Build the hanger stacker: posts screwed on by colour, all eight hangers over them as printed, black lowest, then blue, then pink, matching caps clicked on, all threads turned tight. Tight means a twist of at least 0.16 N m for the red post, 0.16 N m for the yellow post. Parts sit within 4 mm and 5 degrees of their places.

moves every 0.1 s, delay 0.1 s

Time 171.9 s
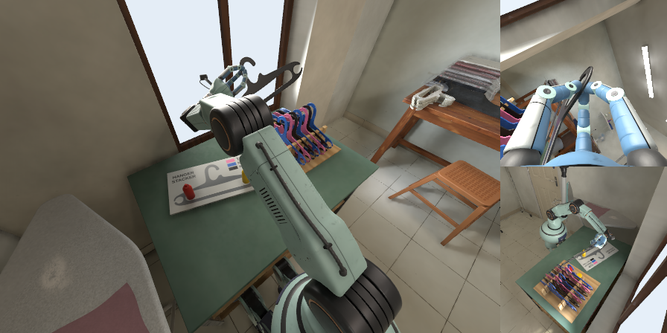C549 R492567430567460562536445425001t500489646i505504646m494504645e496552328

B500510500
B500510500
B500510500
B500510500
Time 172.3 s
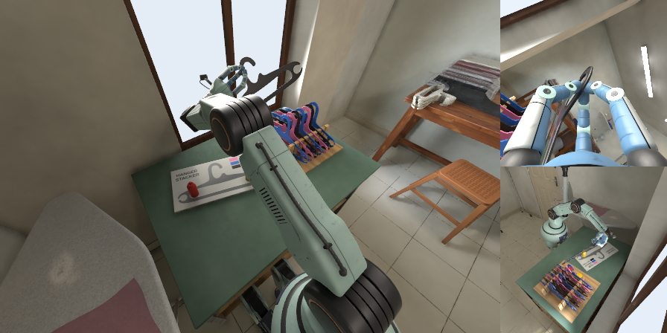C549 R492567430567460562536445425001t500489646i505504646m494504645e496552328

B500509500
B500508500
B500508500
B500507500
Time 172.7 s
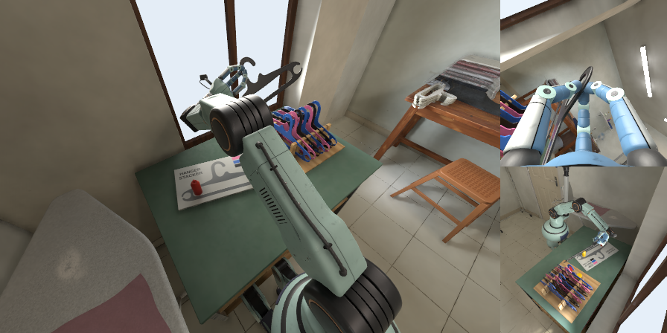C549 R492567430567460562536445425001t500489646i505504646m494504645e496552328

B500507500
B500506500
B500505500
B500504500
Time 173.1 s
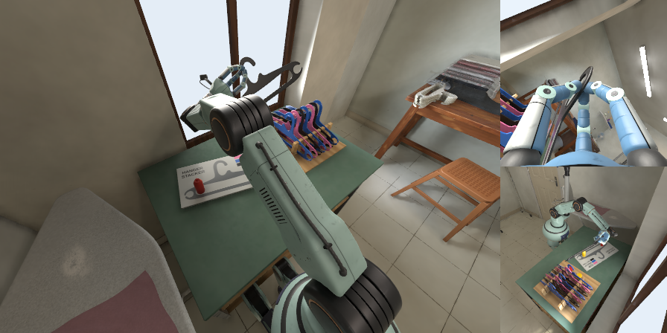C549 R492567430567460562536445425001t500489646i505504646m494504645e496552328

hold
B500502500
hold
hold
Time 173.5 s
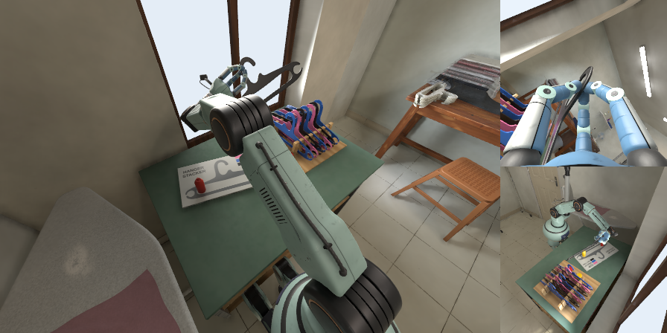C549 R492567430567460562536444425001t500489646i505504646m494504645e495552327

hold
hold
hold
hold
hold
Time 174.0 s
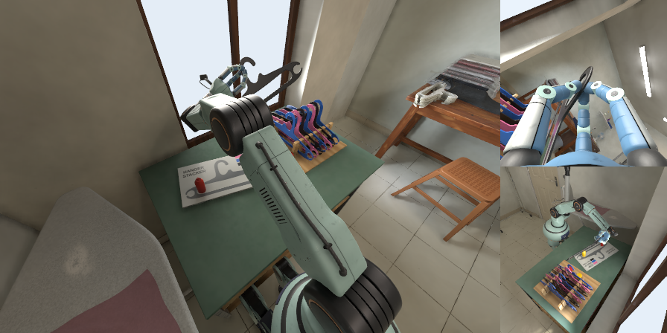C549 R492567430567460562536445425001t500489646i505504646m494504645e495552327

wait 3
Rm513492490
Ri487491489
hold
Rm512492491
Ri488490490
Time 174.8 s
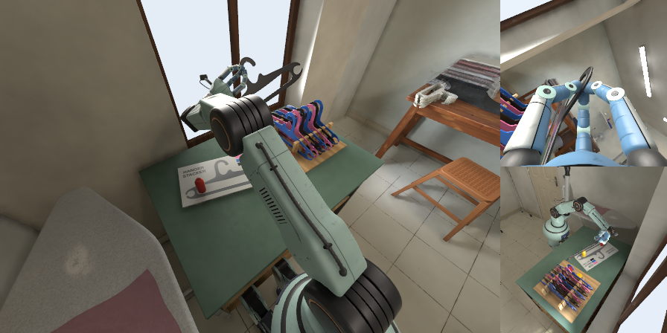C549 R492567430567460562536445425001t500489646i505504645m494504645e495552327

Rm511492491
hold
Ri489490491
Rm511492492
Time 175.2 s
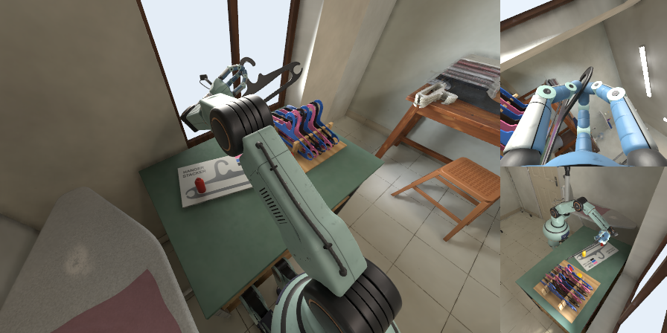C549 R492567430567460562536445425001t500489646i505504645m494504644e495552327

R498502499499501500500
R495506496496502500500i488490491m512492492
R489513491491505501500
R481522484484508501500i487490491
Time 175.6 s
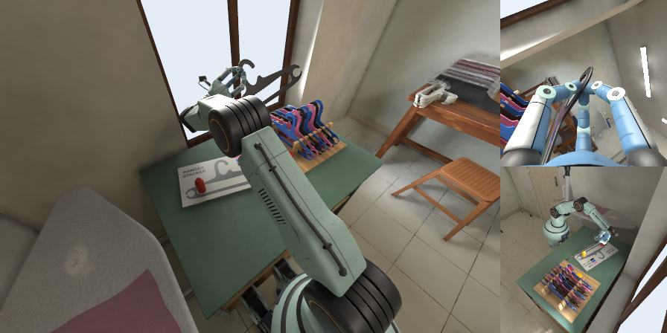C549 R491569428569463562534441427001t500489646i505504645m494504644e495553327

R474531477478510502500m513492492
R469538471473512502500
R466542467469512503500i487490490
R466544466468510503500
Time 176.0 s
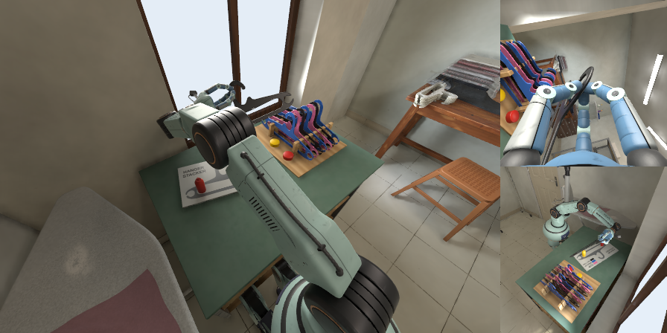C549 R479584417579486559525419447001t500489646i505505645m494504645e487557323

R467544465467508504500i486490490m514492491
R470545465468507504500
R474543469471505503500
R478541474476503503500
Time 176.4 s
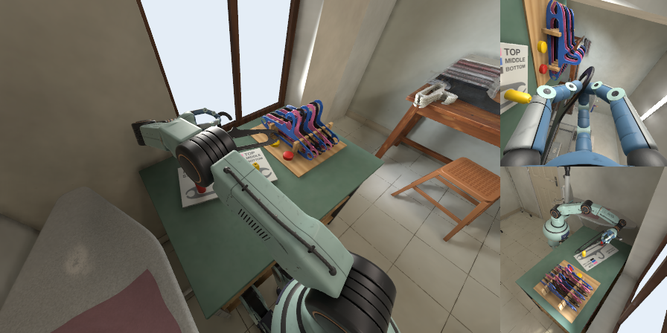C549 R466605402586516548526404487001t500489646i505505645m493504645e477566319

R485533482484502503500
R492524489490501502500
R497514495
R499507498
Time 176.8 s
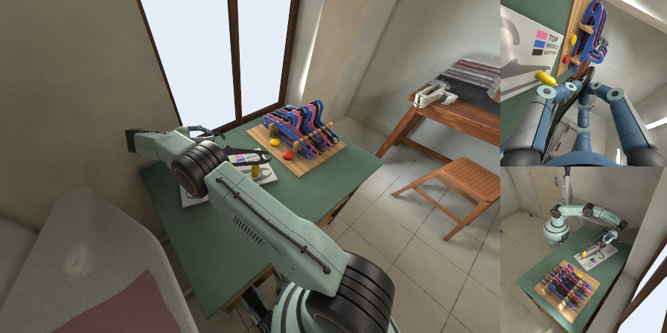C549 R460618394586529542528404507001t500489646i504505645m493504645e473575318

R500502500499500500500
hold
hold
hold
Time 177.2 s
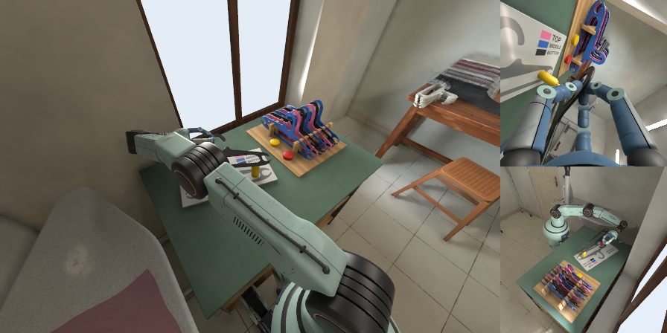C549 R460619394586529541528404508001t500489646i504505645m493504645e473576318

R501502500500501500500
R501506500
R501512500499502499500
R501518500499502498500
R501526501t500512494i486488490
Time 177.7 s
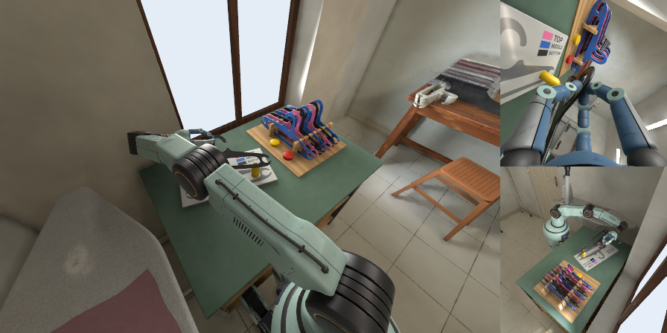C549 R460622394587529539528404508001t500489646i504505645m493504645e472579318

R501530500499501499500
R501531499500500501500
R500530499502499504500
R499528499503498508500
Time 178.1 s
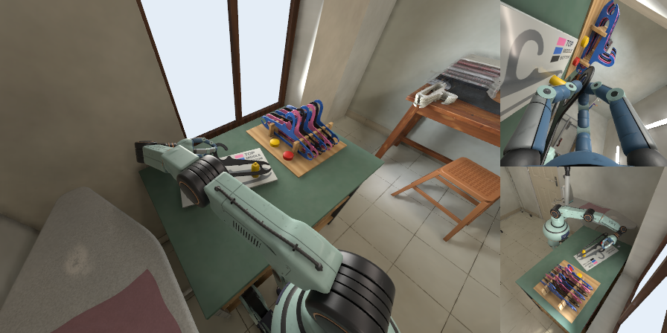C549 R461634394588528538527404508001t500489646i504504646m493504645e471588319

R498525499505498511500
R498521498506497514500i486490490
R498520498507497516500
R499517498507497516500
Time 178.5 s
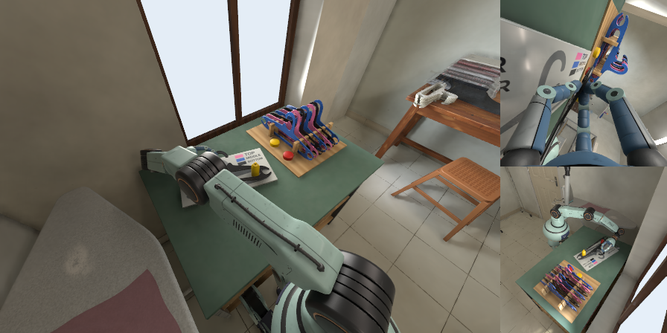C549 R461645394582538544541409503001t500488647i505504646m494504645e472583319

R499515498506497515500t500514493
R499512498505498512500
R499509499503499508500
R500504500501499505500m512491492
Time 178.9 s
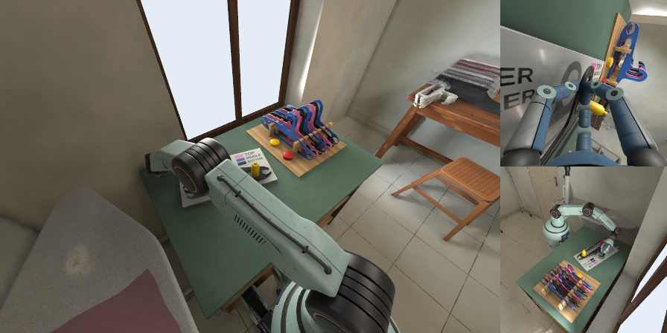C549 R460652393571549551559420496001t500487647i506503646m496505644e474572318

R500501500
hold
hold
Rt500512494i488494492m509493495
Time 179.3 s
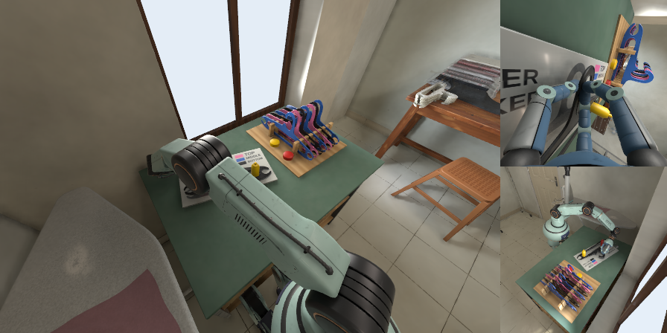C549 R460654393568552552562422496001t500487648i506503646m496505644e474571318

Rt500504498i496498497m503498498
Rt500499500i501500500m499500500
Rt500497500i502501500m497501500
Rt500496499i504502500m495502500
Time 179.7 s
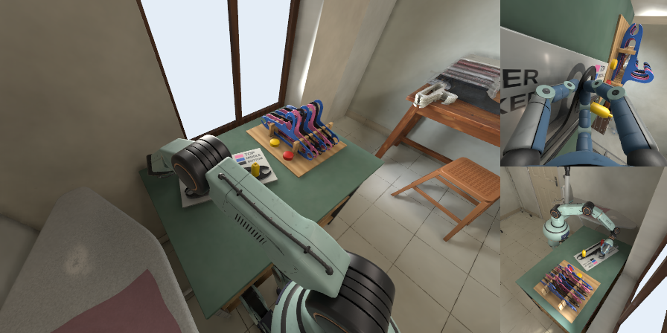C549 R460654393568552552562422496005t500484648i508504647m495505644e474571318

R500500500501500500500t500495499i507505500m493503502
Rt500496498m491503502
Rt500499499m493502502
hold
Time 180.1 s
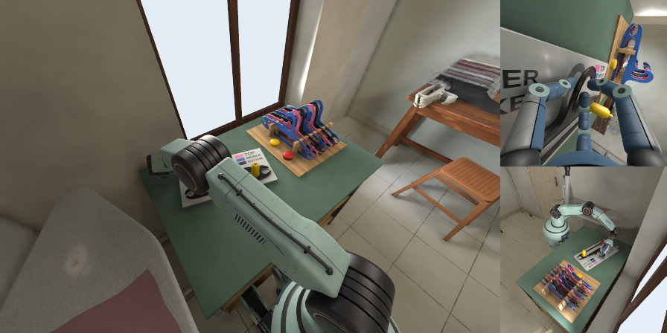C549 R460654393568551552562422495019t500479647i514508647m488508646e474571318

R497500499499500501500t500502500
R494500498
R491501498498500503500
R491503498496500505500i498499499m501499500
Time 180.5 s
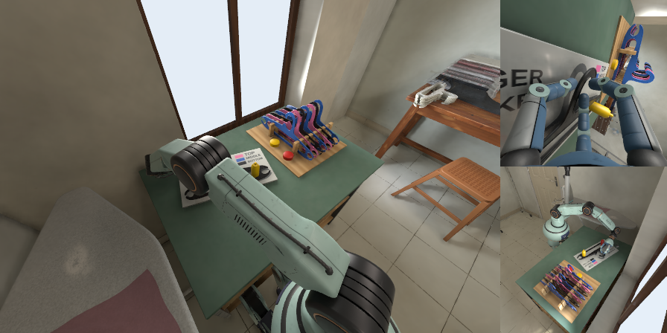C549 R458654392567553552564423496020t500481646i515509647m485509646e474571317

R492502499496500505500t500504498i494497497m505497498
R493502499497500504500t500501500i501500500m499500500
R496501499498500503500i502501501m499499500
R501501500
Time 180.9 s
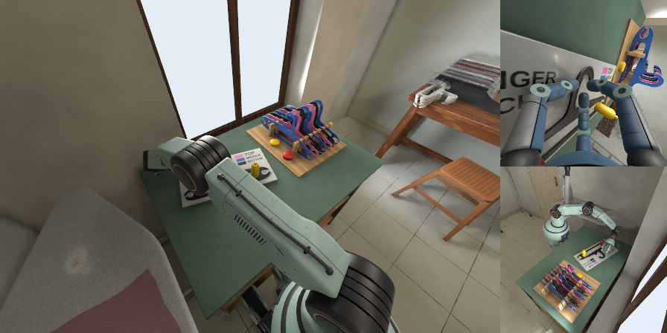C549 R454655391564560549569427500016t500483646i513507645m486508646e474571317

R507500502
R511500504
R510500504
R505500503
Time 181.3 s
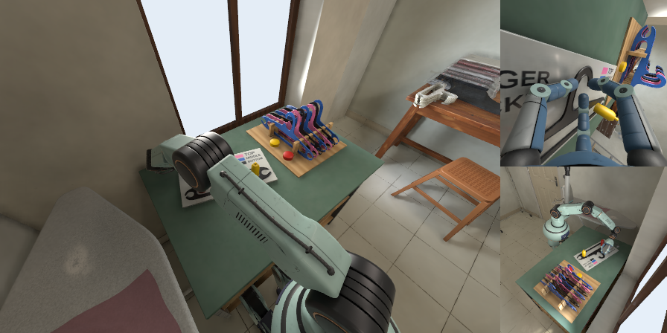C549 R457655393563561548569428500019t500482646i515508647m485509646e475569318

R502500502
hold
hold
R499497499
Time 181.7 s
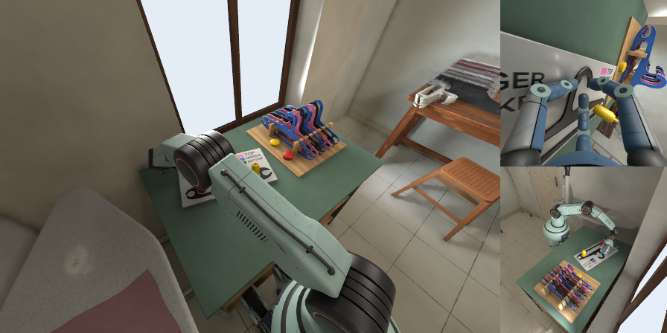C549 R458655393563561548569428500019t500482646i515508647m485509646e476568318

R498494499
R497486501
R498479504500499501500
R504472512500497504500
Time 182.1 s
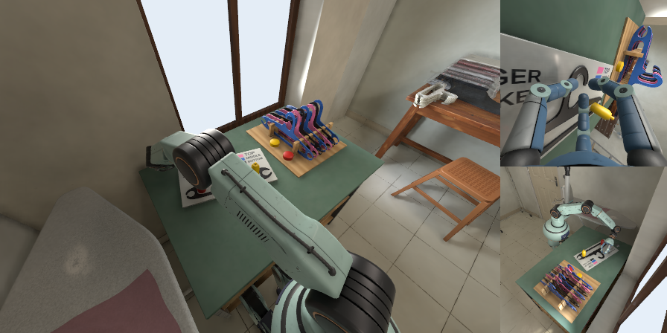C549 R457651393563561548569428500019t500482646i515508647m485509646e476567318

R512467521500496506500
R522465531501494509500
R530467538501493511500
R537469542502491512500
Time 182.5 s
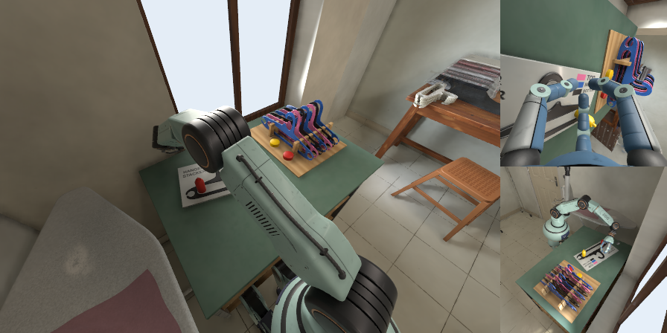C549 R464637404552567553576436505019t500482646i515508647m485509646e484554319

R540473543503490512500
R543474542504490512500
R545475540505490512500
R547475537507489512500
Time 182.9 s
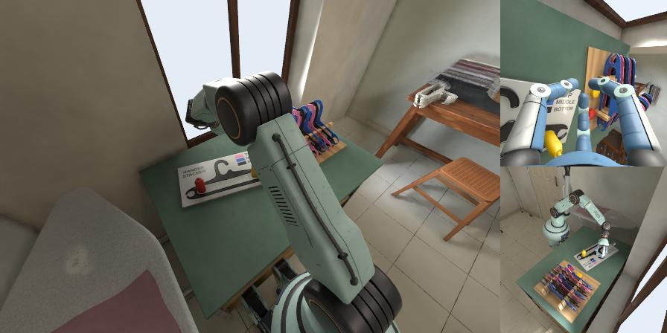C549 R481625423531572562586450514020t500482646i515508647m485509646e501539321

R549475534508489512500
R551475531508489511500
R553475528509489511500
R555475523510489511500
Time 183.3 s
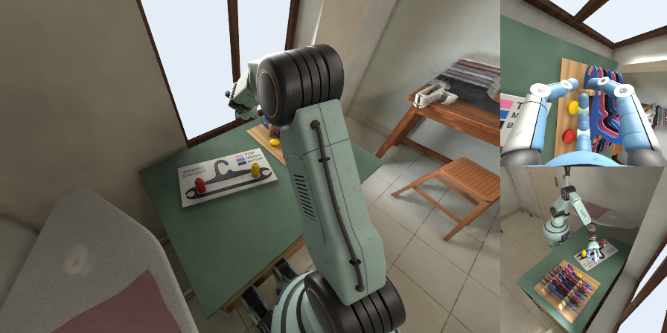C549 R502615438508568573590464524020t500482646i515508647m485509646e517529320

R556476518511488511500
R559478512511488511500
R560480507511488511500
R560484500511487511500
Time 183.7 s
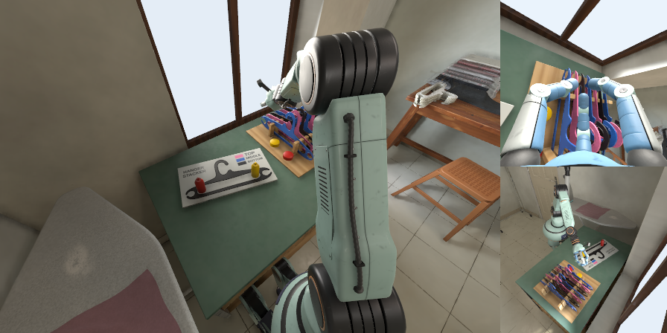C549 R527604445484555582590474535020t500482646i515508647m485509646e532524319

R561489494512486512500
R560498488512486513500
R557506483511486514500
R552517479512486516500
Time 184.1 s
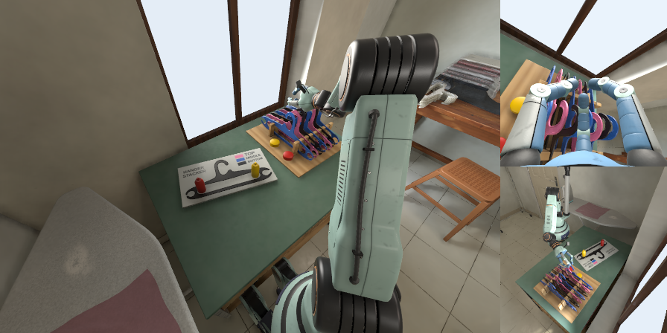C549 R552601442459536584586484549020t500482646i515508647m485509646e549526323

R546526478512487517500
R536535481512488517500
R525540485512489516500
R512537492510492514500
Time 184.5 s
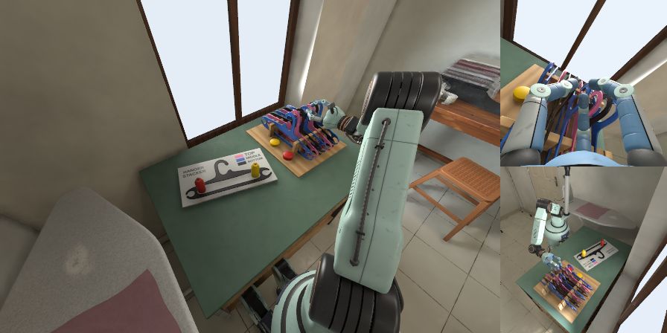C549 R570612433438509578578495562020t500482646i515509647m485509646e569541333

R502531497508495510500
R496520502505497506500
R494511504502498503500
R496504503
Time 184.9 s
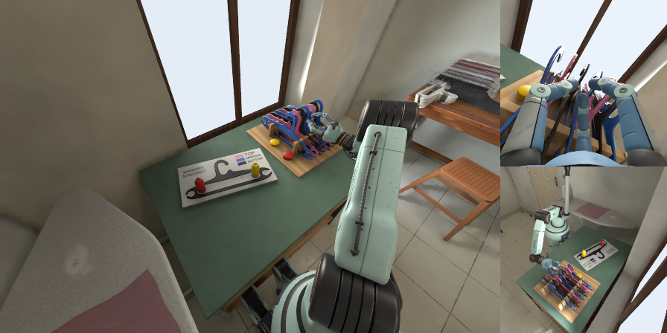C549 R571623431433493574574498567020t500482646i515509647m485509646e578560340

hold
hold
R497501505
R493501509
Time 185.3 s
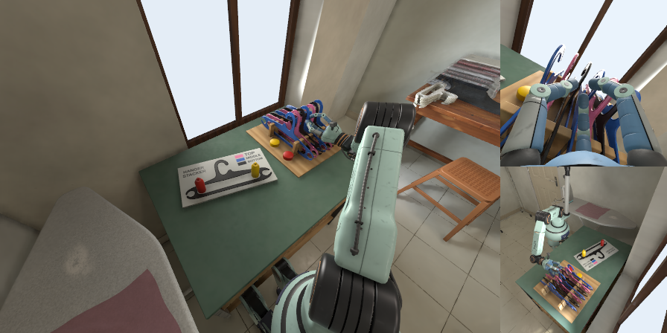C549 R570623432433492574574499567020t500482646i515509647m485509646e578561341

R490501511
R490501511
R492500509
R495499506
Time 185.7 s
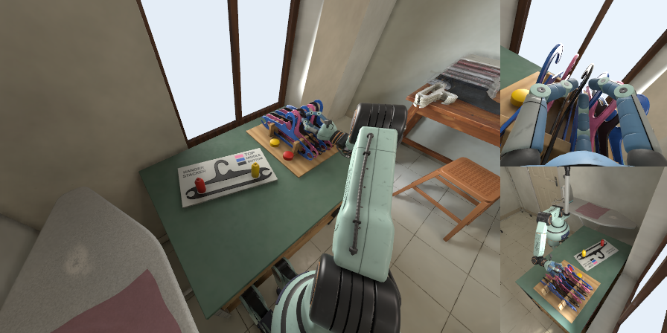C549 R566624437433492573574499568020t500482646i515509647m485509646e575563343

hold
R499500501
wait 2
Rt500505500i496498500m504498500
hold
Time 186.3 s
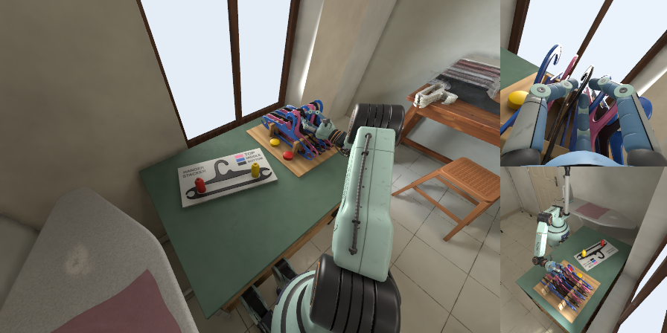C549 R565624438433492574574499567020t500482646i515509647m485509646e574563343

Rt500505500i495498500m504498500
Rt500505500i495497500m504498500
Rt500505500i495497500m504498500
Rt500499500i495497500m505497500
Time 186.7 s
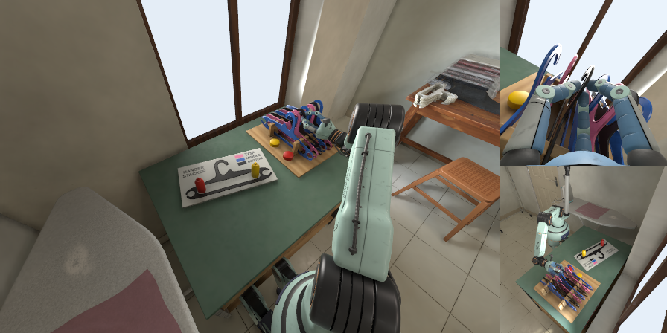C549 R565624438433492574574499567010t500487647i511507647m489507647e574563343

Rt500499499i494496499m500500499
Rt500505498i496497497m503498498
Rt500511495i491494493m509494494
Rt500515493i486491489m515491491
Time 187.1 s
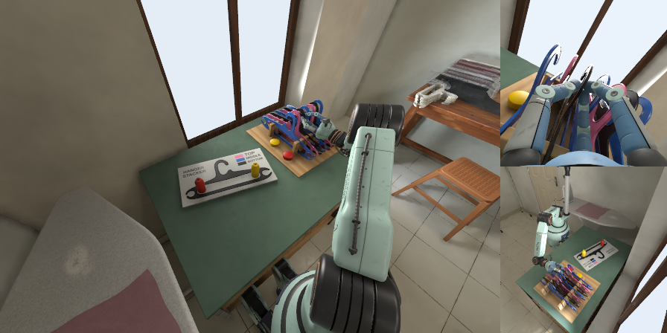C549 R565624438433492574574499567005t500487647i506505647m491505646e574563343

Rt500515493i485490489m515491490
R500498500i486490490
R500493500
R500483500
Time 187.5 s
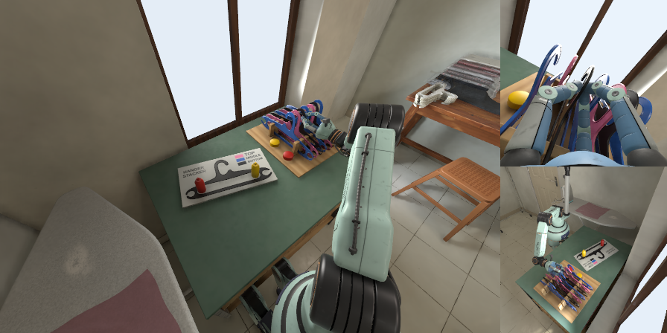C549 R565623438433492574574499567001t500490647i505505646m494505645e574563343

R500473500
R499462502
R497453504
R493448509
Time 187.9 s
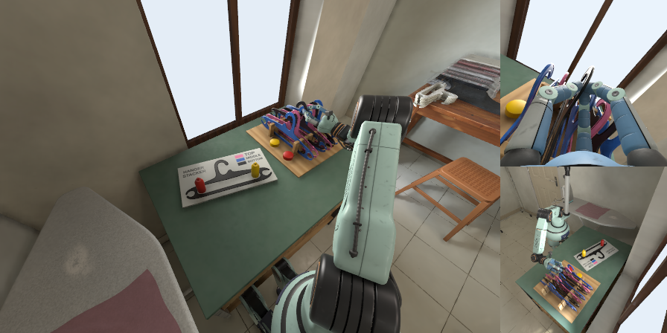C549 R565612439433492574574499567001t500490647i505505646m494505645e573555340

R489446514
R484445519499501499500
R480449521498502497500
R475456520495504492500
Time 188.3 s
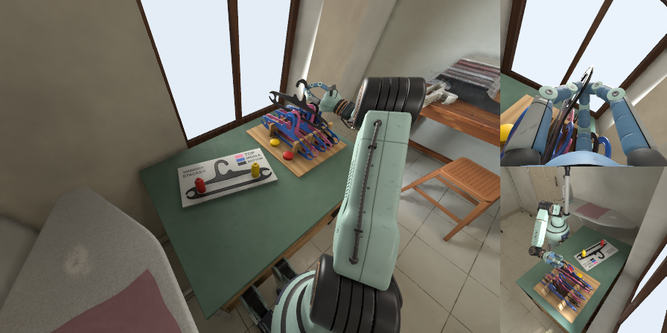C549 R561589445433493574574499567001t500490647i505505646m494505645e567544335

R471466517492508487500
R465478513491513483500
R461489508490516480500
R457499504490517479500
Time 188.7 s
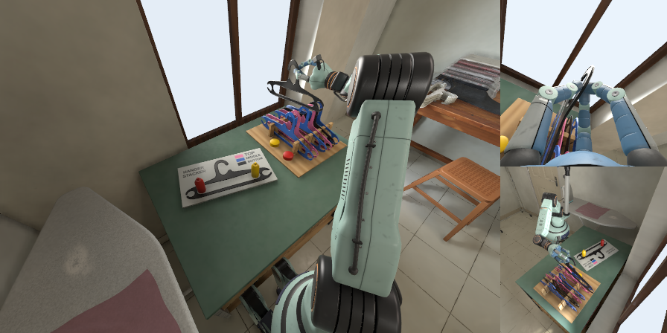C549 R548575453442512581580491559001t500490647i505505646m494505645e555531327

R454505502492517480500
R452508499493517481500
R452510496493517481500
R453510493494516482500
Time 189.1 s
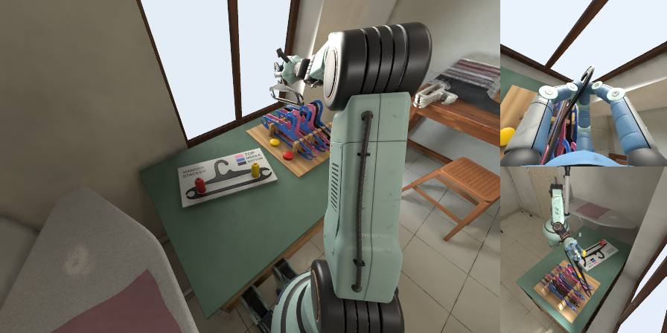C549 R530576454471536589587472540001t500490647i505505646m494505645e539522317

R453510489494516482500
R455511485494516482500
R454512482494515482500
R454514478494515481500
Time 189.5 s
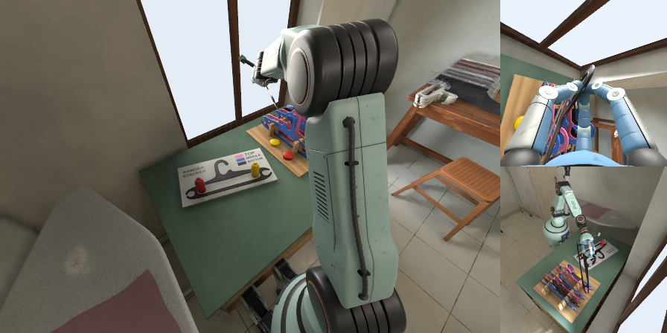C549 R510580449503547588584451523001t500490647i505505646m494505645e525521313

R455514474494516481500
R455516469493516481500
R457518465493516481500
R458521460492516481500
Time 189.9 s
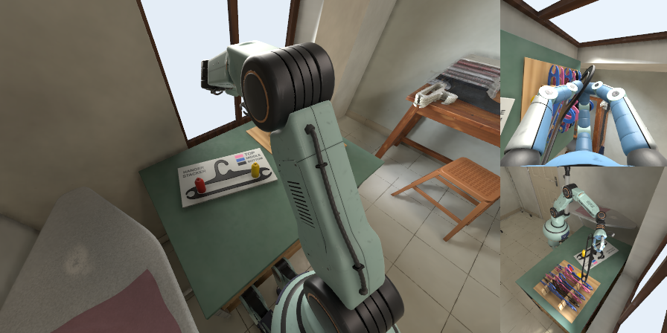C549 R491586438536549579571430511001t500490647i505505646m494505645e510529316

R459525457492517481500
R462528455492516482500
R465531453491515482500
R469534454492514483500
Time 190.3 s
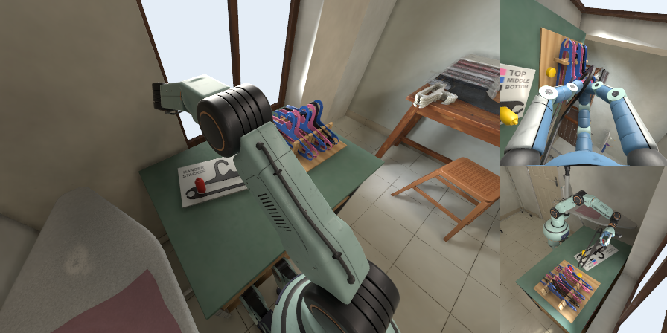C549 R474596418566543562551414506001t500490647i505506646m494505645e491545318

R474538458493512485500
R481537465494510488500
R487534473496508491500
R493525485498505495500
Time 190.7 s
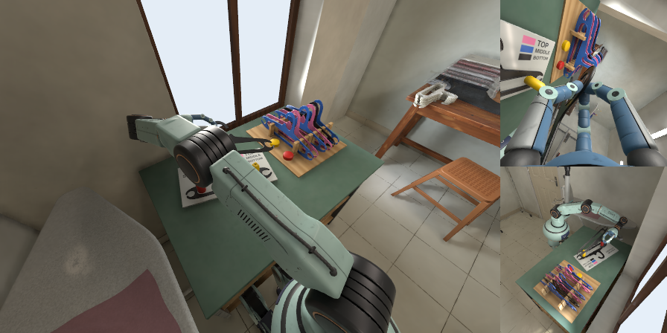C549 R462610399583532545532406508001t500490647i505506646m494505645e476567318

R497516493499502497500
R500508497
hold
hold
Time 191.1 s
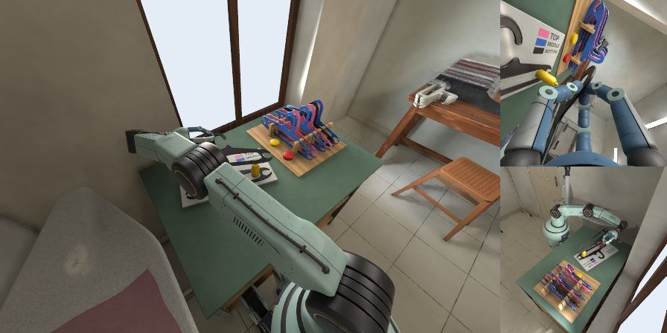C549 R460618394587528541527404509001t500490647i505506646m493505645e473576318

R500500501499500500500
hold
hold
R500502500500501500500
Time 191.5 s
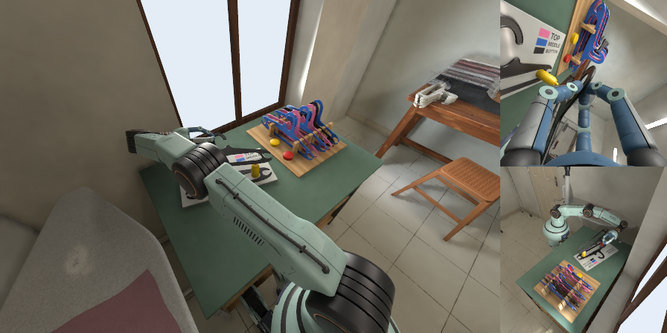C549 R460618394587528541527404510001t500490647i505506646m493505645e473576318

R500506500
R501512499501502501500
R501517499502503501500
R500523499504503501500
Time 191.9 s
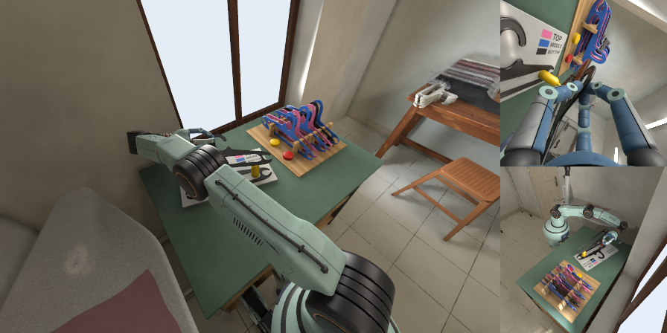C549 R461621394587529539528404508001t500490647i505506646m493505645e472579318

R500529498506502500500
R500530497507501501500
R500530498507500504500
R499528499506499507500
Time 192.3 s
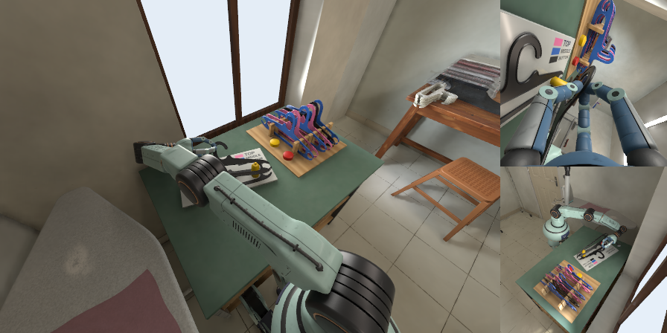C549 R461632393588527539529404500001t500490647i505506646m493505645e471588319

R499526499505497510500
R498523499504495514500
R498522499503494517500
R498519499502494517500t500514492
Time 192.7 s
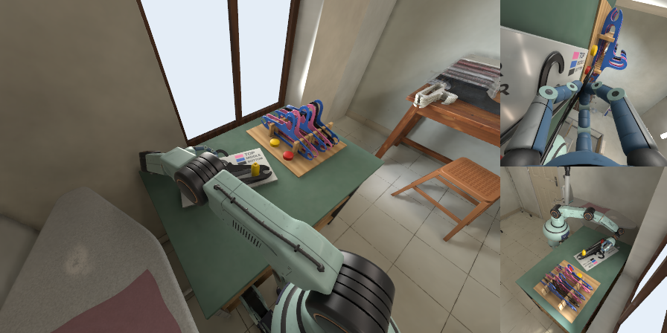C549 R460644393582535545543410493001t500489647i505505646m494505645e471583318

R499516499501495514500
R499511499501496510500
R499508499500498507500
R499504500500499504500
